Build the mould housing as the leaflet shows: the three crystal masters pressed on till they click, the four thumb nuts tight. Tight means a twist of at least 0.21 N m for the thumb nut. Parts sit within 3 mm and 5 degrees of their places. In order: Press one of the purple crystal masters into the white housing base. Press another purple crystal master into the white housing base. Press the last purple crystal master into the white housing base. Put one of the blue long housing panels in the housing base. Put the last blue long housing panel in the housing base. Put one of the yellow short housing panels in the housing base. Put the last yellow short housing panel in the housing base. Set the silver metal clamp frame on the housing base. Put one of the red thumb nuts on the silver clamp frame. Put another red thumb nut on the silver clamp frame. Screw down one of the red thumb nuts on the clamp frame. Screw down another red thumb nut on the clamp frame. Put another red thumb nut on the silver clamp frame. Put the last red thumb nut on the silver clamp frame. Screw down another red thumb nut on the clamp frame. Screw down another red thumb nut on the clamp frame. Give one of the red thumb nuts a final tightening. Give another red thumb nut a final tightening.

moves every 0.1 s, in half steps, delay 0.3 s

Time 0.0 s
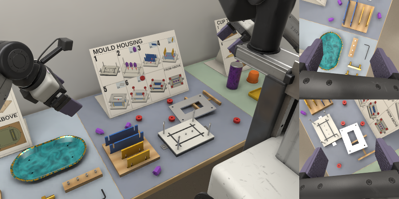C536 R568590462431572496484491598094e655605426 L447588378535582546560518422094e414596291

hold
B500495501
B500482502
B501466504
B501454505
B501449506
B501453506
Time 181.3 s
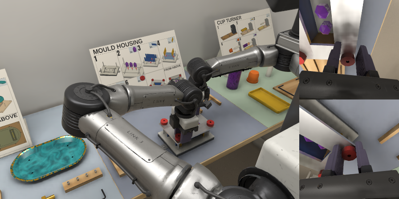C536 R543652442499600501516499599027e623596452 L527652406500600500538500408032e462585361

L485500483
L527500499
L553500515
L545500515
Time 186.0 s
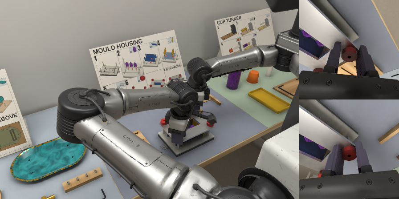C536 R543652442499600501516499599027e624596452 L524653404500600500477500403032e460586358

L502500501500430500500e500492500
L514498507500456500500
L520498511
L490498501
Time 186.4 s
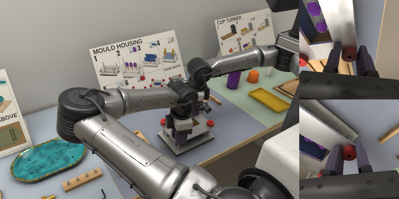C536 R543652442499600501516499599027e624596452 L524653404500600500531500405032e460586358

L457500486
L460500479
L485500483
L529500501
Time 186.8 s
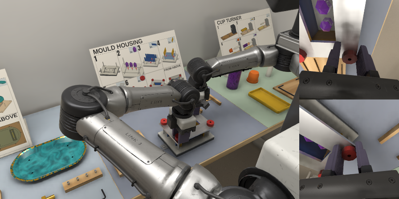C536 R543652442499600501516499599027e623596452 L521652404500600500538499408032e459585357

L552500518500500500500
L541500522
L508500516
L468500498
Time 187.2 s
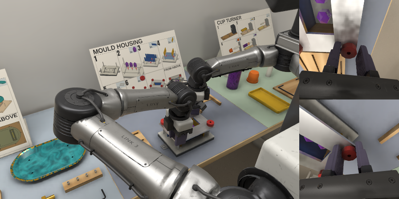C536 R543652442500600501516499599027e624596452 L525652404500600500538500408032e461586359

L446500481e469494459
L455500479
L487500483
L529500501
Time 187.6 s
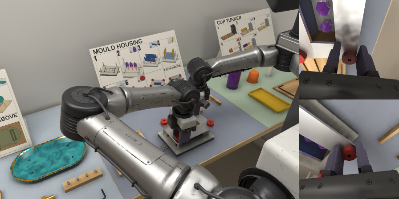C536 R543652442499600501516499599027e623596452 L523652404500600500538500408032e459585357

L552500518
L541500522
L508502516
L468500498
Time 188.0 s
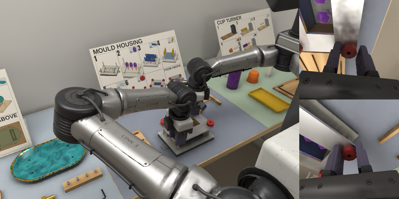C536 R543652442499600501516499599027e624596452 L525652404500600500538500408032e461585359

L446500481
L455500479
L485500483
L529500499
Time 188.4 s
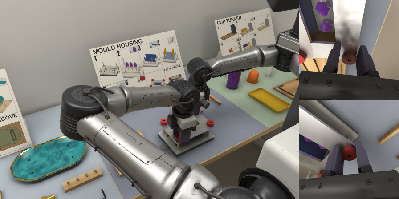C536 R543652442499600501516499599027e623596452 L523652404501600499538499408032e459586357

L553500515e536492544
L545500515
hold
hold
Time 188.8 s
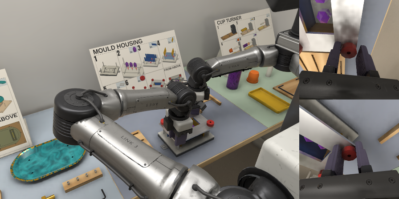C536 R543652442500600501516499599027e624596452 L525652404500600500538500408032e461585359

hold
L491502496500514500500
L480504495500528500500
L478504495500534500500
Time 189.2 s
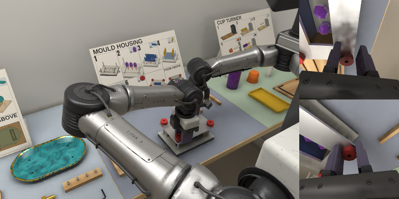C536 R543652442500600501516499599027e623596452 L527652405500600500537500407032e462585361

L487502497500532500488
L495500497500520500500
hold
hold
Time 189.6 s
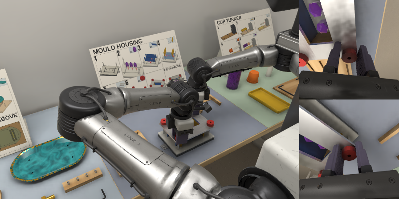C536 R543652442500600501516499599027e623596452 L524653404500600500517500401032e460586358

L500500500500506500500
L500500500500544500500
L500500500500586500500
L500500500500606500500e500502500
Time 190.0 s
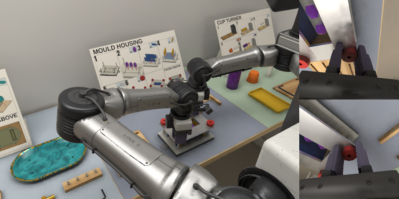C536 R543652442500600501516499599027e623596452 L524653404500600500512500401026e460586358

L500500500500602500500
L500500500500566500500
L500500500500526500500
hold
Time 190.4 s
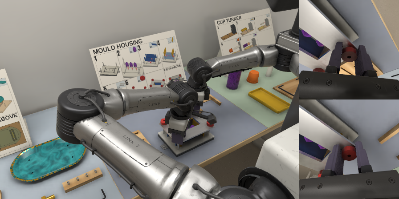C536 R543652442500600501516499599027e623596452 L524653404500600500443500418028e459587358

hold
L502500499500540500500
L502500499500572500500e500498500
L500500500500554500500
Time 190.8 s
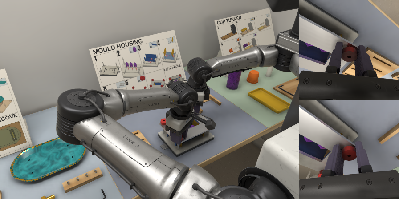C536 R543652442499600501516499599027e623596452 L524653404500600500436500423027e459587358

L500500500500522500500
hold
hold
L500500500500502500510
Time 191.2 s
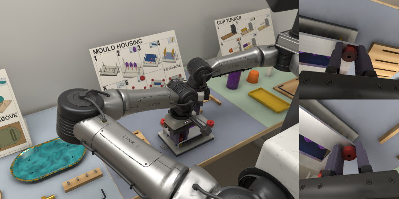C536 R543652442499600501516499599027e623596452 L524653404500600500416500446027e459587358

L500500500500502500505
hold
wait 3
L501500498500496500500
L501500498500470500500
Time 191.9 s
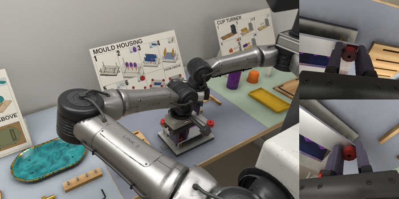C536 R543652442499600501516499599027e623596452 L524652404500600500415500447032e459587358

L500500500500442500500
L500500500500428500500
L501500498500424500500e502494501
L501500498500424500500
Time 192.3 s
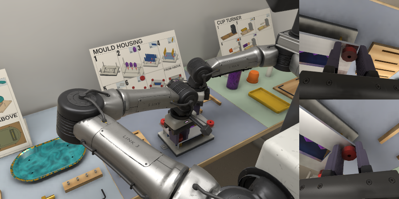C536 R543652442499600501516499599027e623596452 L524652404500600500424500435032e459587358

L500500500500424500500
L500502500500426500500
L500502500500426500500e500496500
L499500498500424500500
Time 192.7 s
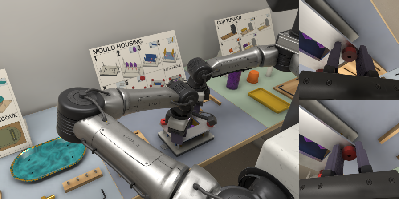C536 R543652442499600501516499599027e623596452 L524652404500600500471500404032e460586358

L502498499500430500500
L514498507500456500500
L520498511
L490500501
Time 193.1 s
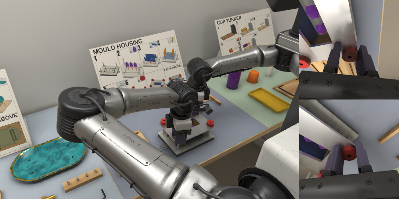C536 R543652442499600501516499599027e623596452 L524652404500600500526500403032e460586358

L457500486
L460500479
L485500483e490492484
L527500499e518492520
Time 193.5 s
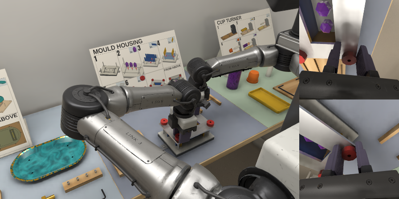C536 R543652442499600501516499599027e623596452 L524652405500600500538500408032e459586357

L552500518e534496543
L543500522
L510500516
L468500498
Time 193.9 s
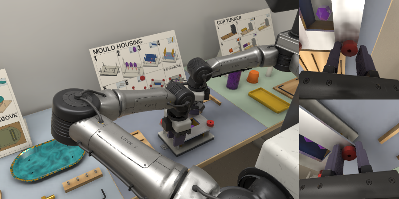C536 R543652442500600501516499599027e624596452 L525652404500600500538500408032e461585359

L446500481
L457500478
L487500483
L529500501
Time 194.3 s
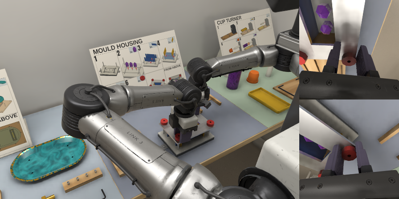C536 R543652442499600501516499599027e623596452 L524652405500600500538500407032e459585357

L552500518
L543500522
L510500516
L468500498
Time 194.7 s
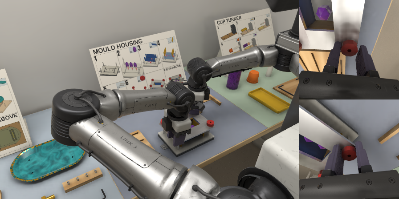C536 R543652442500600501516499599027e624596452 L524652403499600500538500408032e461586359

L448500482e466496457
L457500478e472494462
L487500483e490498486
L529500501e516500521
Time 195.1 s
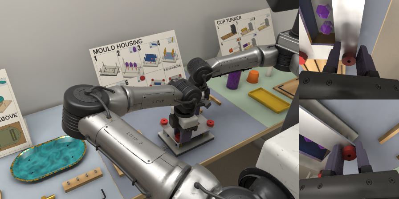C536 R543652442499600501516499599027e623596452 L523652404500600500538500407032e459586357

L553500515e534500543
L545502513e527498534
hold
hold
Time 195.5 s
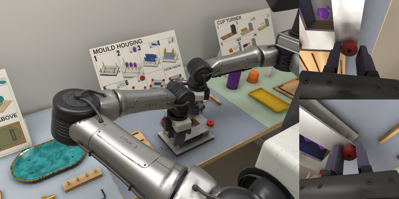C536 R543652442500600501516499599027e624596452 L524652403499600500538500408032e461585359

hold
L493502496499514498500
L480504495499528498500
L478502495500534500500
